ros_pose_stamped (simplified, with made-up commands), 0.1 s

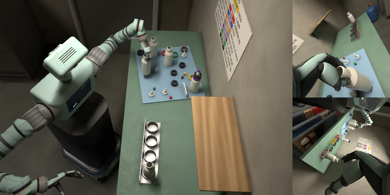R 405 -376 248, 84 9 -53, -10 99 0, 81, tips 13 -10 103, 18 89 104, 3 90 105. L 245 464 203, -1 0 -100, -92 38 1, 25, tips 13 -19 104, 20 -56 105, 4 -58 105. Base. Camera 792 -420 1306, -29 47 -83, 85 53 0
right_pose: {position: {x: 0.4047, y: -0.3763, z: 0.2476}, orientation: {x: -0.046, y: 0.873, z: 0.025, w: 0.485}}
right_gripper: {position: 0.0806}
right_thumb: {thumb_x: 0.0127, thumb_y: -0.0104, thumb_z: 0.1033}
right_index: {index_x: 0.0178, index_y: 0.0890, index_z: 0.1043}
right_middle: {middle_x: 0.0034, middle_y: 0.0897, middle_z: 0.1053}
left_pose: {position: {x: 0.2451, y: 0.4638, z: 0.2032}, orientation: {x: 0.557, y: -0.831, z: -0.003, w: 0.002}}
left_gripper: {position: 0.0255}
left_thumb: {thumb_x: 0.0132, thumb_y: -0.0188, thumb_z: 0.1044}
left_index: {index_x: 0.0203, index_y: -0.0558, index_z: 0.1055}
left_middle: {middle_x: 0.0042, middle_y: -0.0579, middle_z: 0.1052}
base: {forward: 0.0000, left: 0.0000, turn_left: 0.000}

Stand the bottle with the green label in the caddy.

right_pose: {position: {x: 0.4057, y: -0.3765, z: 0.2472}, orientation: {x: -0.046, y: 0.873, z: 0.025, w: 0.484}}
right_thumb: {thumb_x: 0.0126, thumb_y: -0.0103, thumb_z: 0.1033}
right_middle: {middle_x: 0.0034, middle_y: 0.0896, middle_z: 0.1053}
left_pose: {position: {x: 0.2767, y: 0.4226, z: 0.2206}, orientation: {x: 0.505, y: -0.863, z: 0.001, w: 0.003}}
left_gripper: {position: 0.0107}
left_thumb: {thumb_x: 0.0152, thumb_y: -0.0452, thumb_z: 0.0954}
left_index: {index_x: 0.0182, index_y: -0.0423, index_z: 0.1014}
left_middle: {middle_x: 0.0043, middle_y: -0.0441, middle_z: 0.1000}
